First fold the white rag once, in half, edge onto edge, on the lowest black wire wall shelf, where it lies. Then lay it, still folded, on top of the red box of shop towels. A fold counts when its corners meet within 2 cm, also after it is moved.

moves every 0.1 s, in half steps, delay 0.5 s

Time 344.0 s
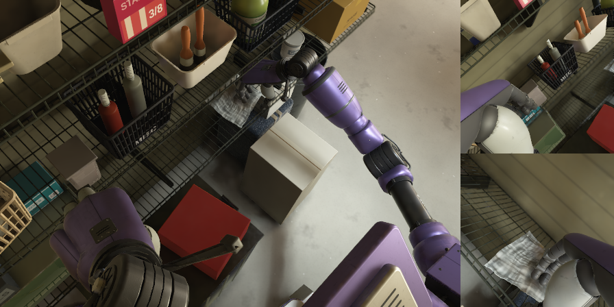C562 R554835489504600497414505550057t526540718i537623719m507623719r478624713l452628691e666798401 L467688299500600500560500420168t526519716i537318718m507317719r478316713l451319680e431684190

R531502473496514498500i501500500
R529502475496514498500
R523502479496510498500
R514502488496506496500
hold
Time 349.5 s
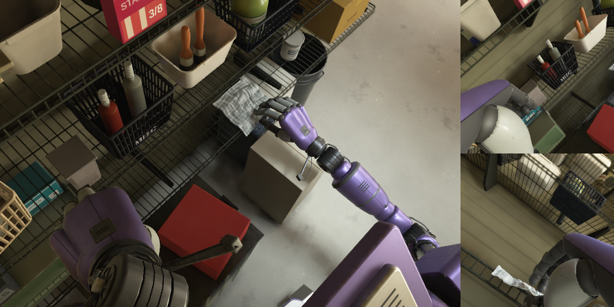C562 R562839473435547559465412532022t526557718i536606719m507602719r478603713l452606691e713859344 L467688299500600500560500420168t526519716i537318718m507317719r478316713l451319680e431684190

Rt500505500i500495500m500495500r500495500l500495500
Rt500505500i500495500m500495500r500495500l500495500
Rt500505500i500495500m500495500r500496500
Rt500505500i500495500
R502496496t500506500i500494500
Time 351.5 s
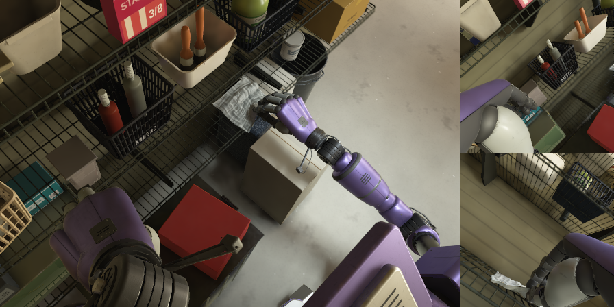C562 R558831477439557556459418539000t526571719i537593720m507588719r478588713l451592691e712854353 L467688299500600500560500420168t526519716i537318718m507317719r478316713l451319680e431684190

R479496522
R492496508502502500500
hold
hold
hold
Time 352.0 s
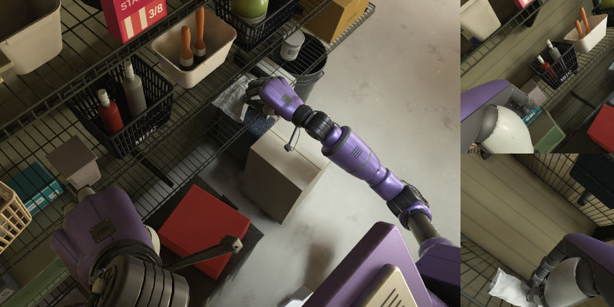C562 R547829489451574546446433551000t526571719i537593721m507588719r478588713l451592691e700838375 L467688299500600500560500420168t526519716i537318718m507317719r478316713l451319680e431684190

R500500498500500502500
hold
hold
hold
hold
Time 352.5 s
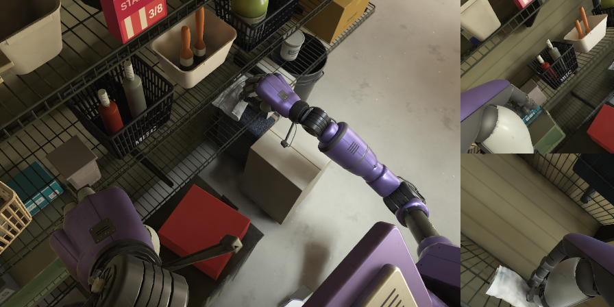C562 R545829491452575546446433551000t526571719i537593721m507588719r478588713l451592691e697835378 L467688299500600500560500420168t526519716i537318718m507317719r478316713l451319680e431684190

hold
hold
R496494506496494496500
R490492514492488490500
R485486524488482484500e480414566
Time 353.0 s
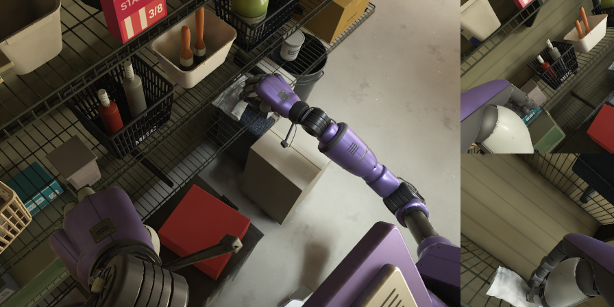C562 R545829491452574546447433552000t526571719i537593721m507588719r478588713l451592691e697836378 L467688299500600500560500420168t526519716i537318718m507317719r478316713l451319680e431684190

R483486530484478480500e456414563
R479486536483478478500e423428554
R475488533483482478500e397442542
R475492525486488482500e401454530
R480492518492494488500
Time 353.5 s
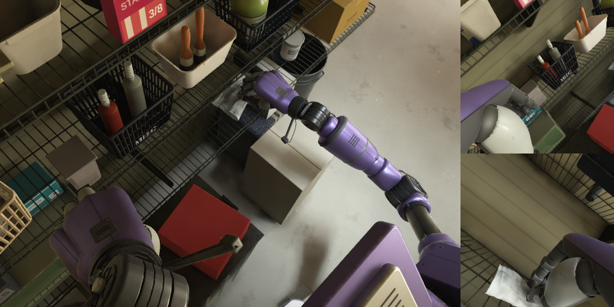C562 R543829493453578541440438551000t526571719i537593721m507588719r478588713l452592691e697830382 L467688299500600500560500420168t526519716i537318718m507317719r478316713l451319680e431684190

R492494510498498494500
hold
hold
hold
hold
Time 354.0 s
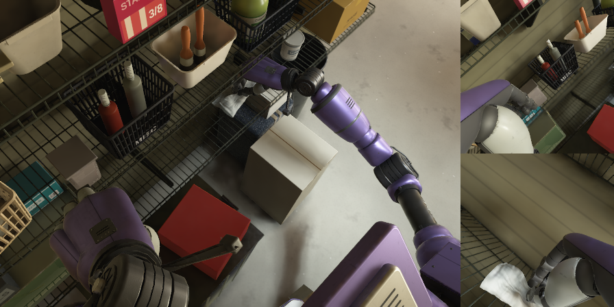C562 R537829500466592519420461546000t526571718i537593721m507588719r478588713l452592691e678808397 L467688298500600500560500420168t526519716i537318718m507317719r478316713l451319680e431684190

hold
hold
hold
hold
R490500510498498496500
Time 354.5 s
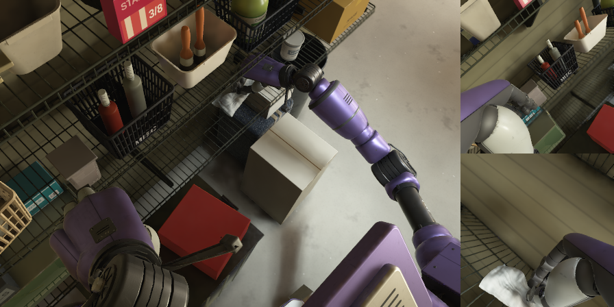C562 R537829500466592519420461546000t526571718i537593721m507588719r478588713l452592691e677808397 L467688299500600500560500420168t526519716i537318718m507317719r478316713l451319680e431684190

R480502520494496490500
R471506523490494482500
R473506523491498478500
R476504517491502476500
R482506512491504476500
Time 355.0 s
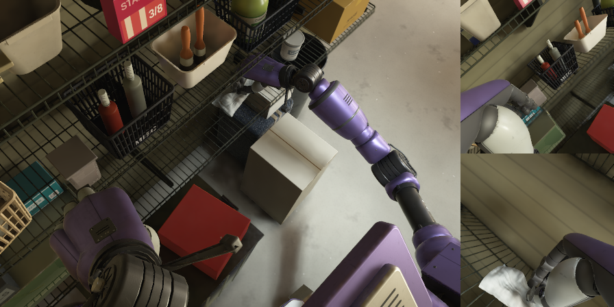C562 R537829501467592519420461546000t526571718i537593721m507588719r478588713l452592691e677808397 L467688299500600500560500420168t526519716i537318718m507317719r478316713l451319680e431684190

R488504508494504480500
R494502502498504484500
hold
R502496498
hold
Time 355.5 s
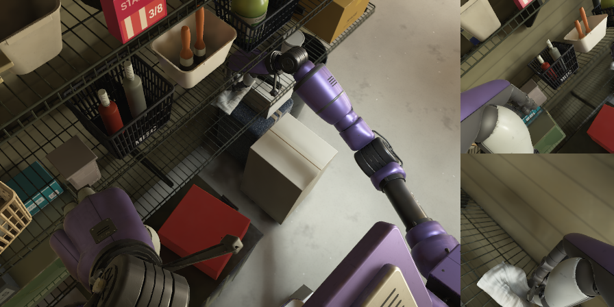C562 R531832506483598506413482546000t526571718i537593721m507588719r478588713l452592691e656793401 L467688299500600500560500420168t526519716i537318718m507317719r478316713l451319680e431684190

hold
hold
R506494496502500508500
R512492492502500514500
R522494489503500522500
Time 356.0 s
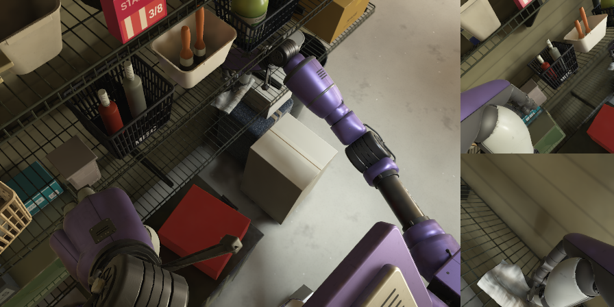C562 R530833507493600504413492548000t526571718i537593721m507588719r478588713l452592691e645783401 L467688299500600500560500420168t526519716i537318718m507317719r478316713l451319680e431684190

R524492487503498530500
R526492485501496534500
R526492485499496534500
R524496485499496532500
R524496485501498532500
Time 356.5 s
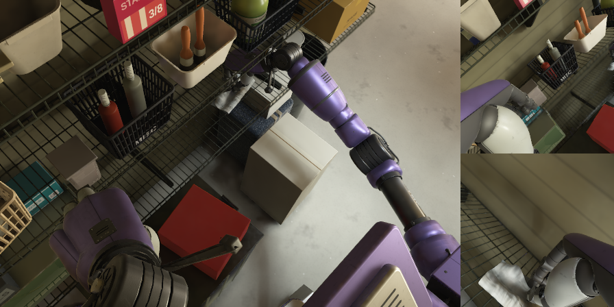C562 R531832506484598507414482548000t526571718i537593721m507588719r478588713l452592691e655792401 L467688299500600500559500420168t526519716i537318718m507317719r478316713l451319680e431684190

R524498485501498532500e533558473
R524498487501498530500
R518500490499498524500
R512500492500500518500
R506500496
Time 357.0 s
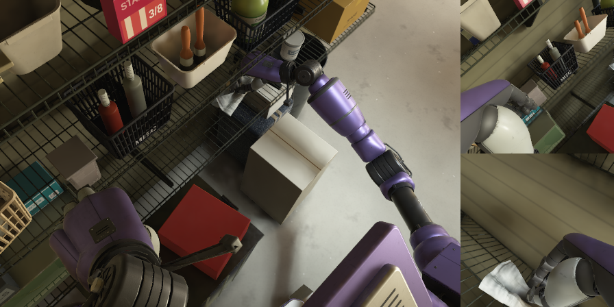C562 R535830502458590512421458544000t526571718i537593720m507588719r478588713l452592691e672808397 L467688299500600500559500420168t526519716i537318718m507317719r478316713l451319680e431684190

hold
hold
R500498498
hold
hold
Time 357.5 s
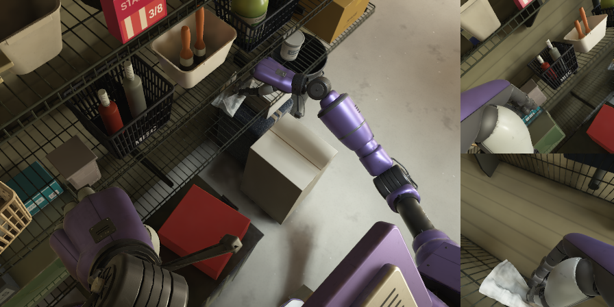C562 R539829499439578515433439542000t526571718i537593720m507588719r478588713l452592691e683822389 L467688299500600500560500420168t526519716i537318718m507317719r478316713l451319680e431684190

hold
hold
hold
hold
R496488496504502496500
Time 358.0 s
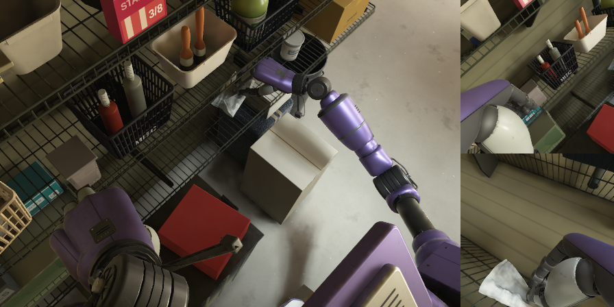C562 R539829499439578514432440543000t526571718i537593720m507588719r478588713l452592691e683822389 L467688299500600500560500420168t526519716i537318718m507317719r478316713l451319680e431684190

R492478496510506490500
R484466494516512484500
R480462494520514480500
R470472499519512478500
R466482507515512476500
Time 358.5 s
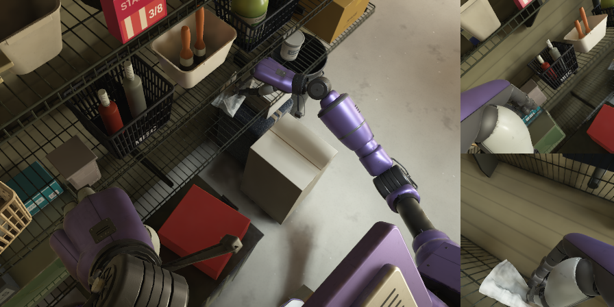C562 R539829500440578514432440543000t526571718i537593720m507588719r478588713l452592691e683822389 L467688299500600500560500420168t526519716i537318718m507317719r478316713l451319680e431684190

R468492509508510480500
R476492505506506486500
R490492502506502492500
hold
hold
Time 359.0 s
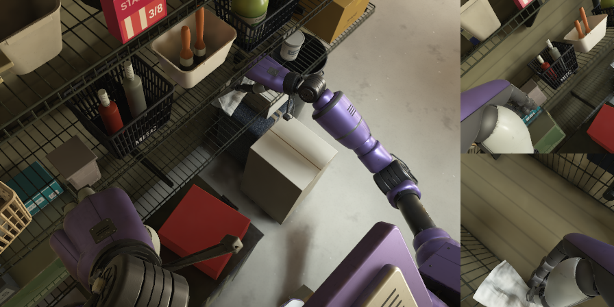C562 R534823501456584531427446543000t526571718i537593720m507588719r478588713l452592691e682818392 L467688299500600500560500420168t526519716i537318718m507317719r478316713l451319680e431684190

hold
R500498498500500502500
hold
hold
hold
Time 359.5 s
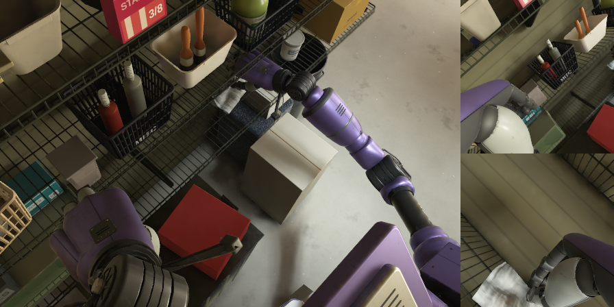C562 R531822503466587536424452544000t526571718i537593720m507588719r478588713l452592691e674813395 L467688299500600500560500420168t526519716i537318718m507317719r478316713l451319680e432684190

R502498498
hold
R500500500498498500500
R496504506494494500500
R494510514490490502500
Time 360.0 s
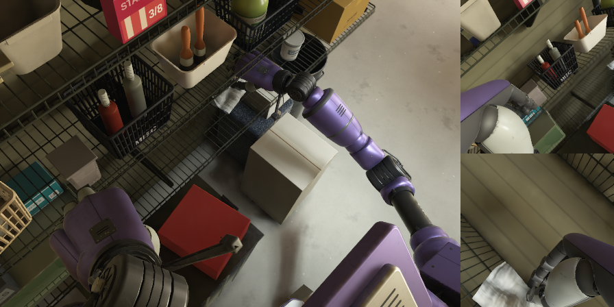C562 R530822503465587536424452544000t526571718i537593720m507588719r478588713l452592691e674814394 L467688299500600500560500420168t526519716i537318718m507317719r478316713l451319680e431684190

R491518522484486502500
R491522524480484500500
R489522522476488493500
R490520516476492489500
R490516510482496484500
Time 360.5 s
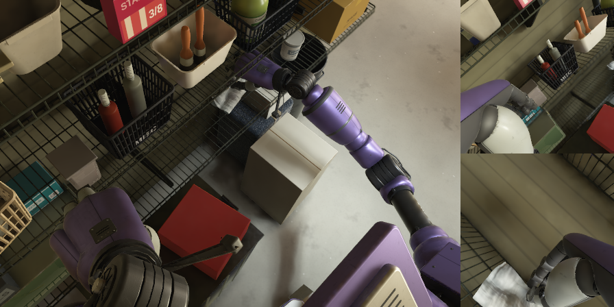C562 R530823504465588533423453543000t526571718i537593720m507588719r478588713l452592691e673813395 L467688299500600500560500420168t526519716i537318718m507317719r478316713l451319680e431684190

R494512504488500480500
R496508500494504480500
R498502498498504484500
R500500496
hold
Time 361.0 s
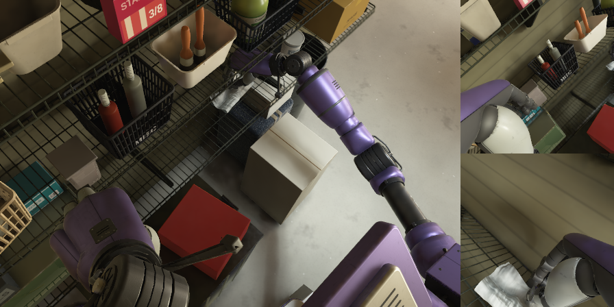C562 R527831508466594508415466541000t526571718i537593720m507588719r478588713l452592691e658799400 L467688299500600500560500420168t526519716i537318718m507317719r478316713l451319680e431684190

R504498496
hold
hold
R506494496496498506500
R510492496492496512500
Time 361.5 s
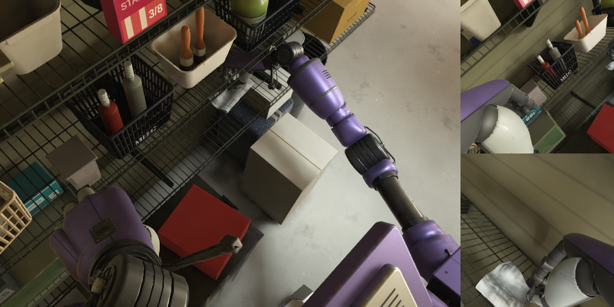C562 R527833508479598502412480543000t526571718i537593720m507588719r478588713l452592691e645786401 L467688299500600500560500420168t526519716i537318718m507317719r478316713l451319680e432684190

R516490494488492518500
R520488492487492522500
R520490488490492520500
R518494488492494514500
R510496490
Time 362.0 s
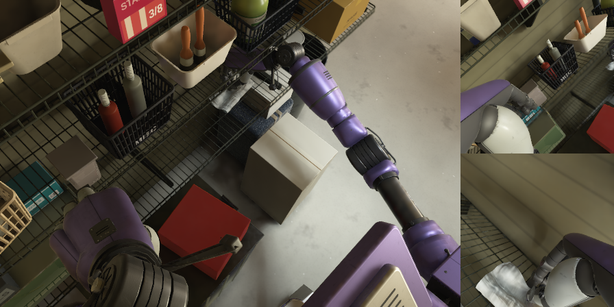C562 R527833508476597501412478542000t526571718i537593720m507588719r478588713l452592691e647787401 L467688299500600500560500420168t526519716i537318718m507317719r478316713l451319680e431684190

hold
hold
hold
R502496496
hold
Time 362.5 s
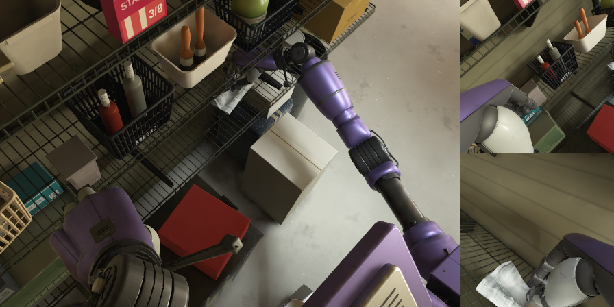C562 R530831506461592491414467538000t526571718i537593720m507588719r478588713l452592691e650790401 L467688299500600500560500420168t526519716i537318718m507317719r478316713l451319680e431684190

R502496496
R500498496502502494500
R498500496506504488500
R496498496508508484500
R496500498510510480500
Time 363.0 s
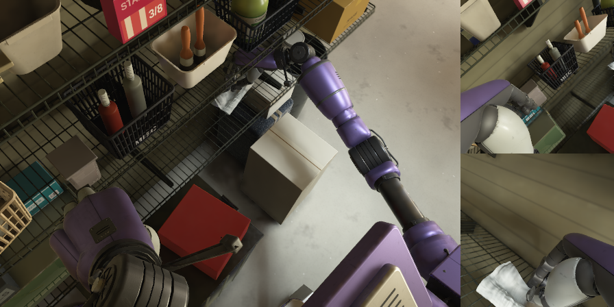C562 R530831506462592491414468539000t526571718i537593720m507588719r478588713l452592691e649790401 L467688299500600500560500420168t526519716i537318718m507317719r478316713l451319680e431684190

R496502498513508478500
R494502496513508478500
R494500494510506482500e468476497
R496498494506504488500
R502498496504502494500
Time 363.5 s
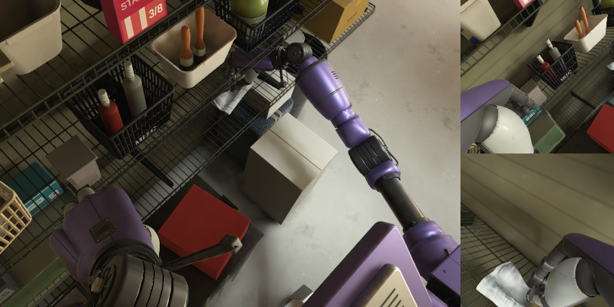C562 R530832506470595495412475541000t526571718i537593720m507588719r478588713l452592691e649789401 L467688299500600500560500420168t526519716i537318718m507317719r478316713l451319680e431684190

hold
R502498498
hold
hold
hold
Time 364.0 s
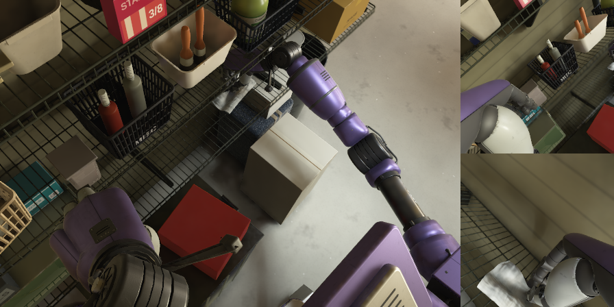C562 R529833507487599504412487546000t526571718i537593720m507588719r478588713l452592691e648786402 L467688299500600500560500420168t526519716i537318718m507317719r478316713l451319680e432684190

hold
hold
R500496498504500502500t501514495i499491497m500498498r500502500l500501500
R496494498506500506500t501502497i500500498m500507499r499509500l500508500
R496496498506500508500t500490499i500516501m500515500r500517500l500515500
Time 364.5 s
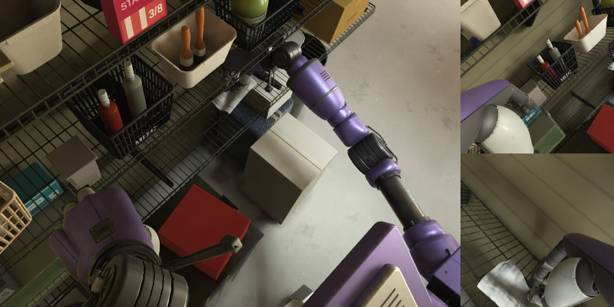C562 R529833507487599505412486545000t526571718i537593720m507588719r478588713l452592691e648786402 L467688299500600500560500420168t526519716i537318718m507317719r478316713l451319680e431684190

R498496500504500508500t500485500i500514500m500516500r500516500l500512500
R498498500504500508500t500486501i500511500m500512501r500510500l500511500
R496494500504500508500i500502499
R496496500504500508500t500499500
R498494500502500508500
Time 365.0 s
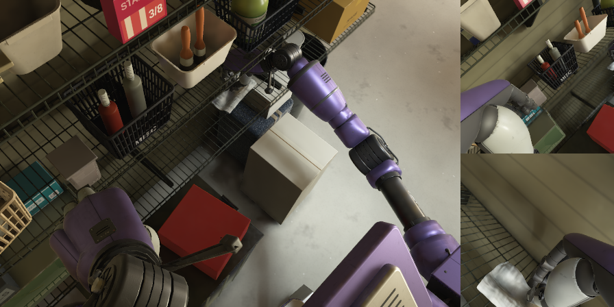C562 R528833507485598508412483545000t526571717i537594720m507592718r478594713l452597691e650788401 L467688299500600500560500420168t526519716i537318718m507317719r478316713l451319680e431684190

R500496500502500508500
R500496498504500508500
R502498498
hold
hold
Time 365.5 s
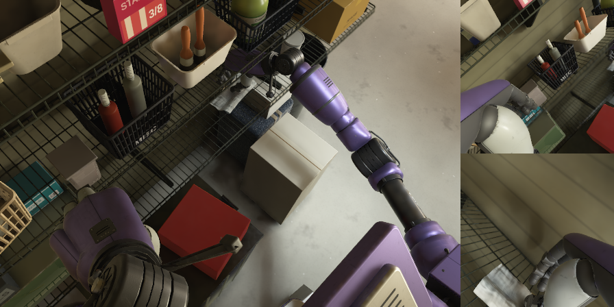C562 R526832508478597512414475544024t526557718i537607720m507607719r478608713l452612691e654793401 L467688299500600500560500420168t526519716i537318718m507317719r478316713l451319680e431684190

hold
R496486500500508502500t500496500i500503500m500504500r500504500l500504500
R492476504502516502500t500488500i500512500m500512500r500512500l500512500
R490468502502526502500t500485500i500515500m500515500r500515500l500515500
R490470496502532502500
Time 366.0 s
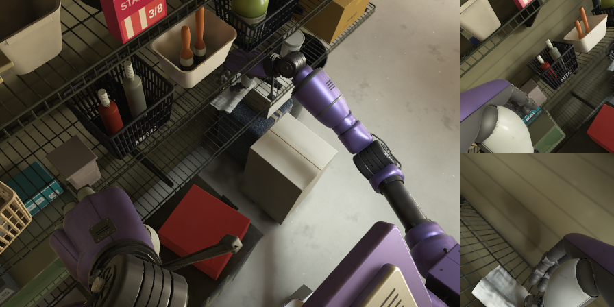C562 R526832508474596514415470543024t526557718i537607720m507607719r478608713l452612691e656796400 L467688299500600500560500420168t526519716i537318718m507317719r478316713l451319680e431684190

R490482486500534502500
R492496480496534500500
R495502478496534498500
R495500476496532496500e462502493
R493500474494532496500
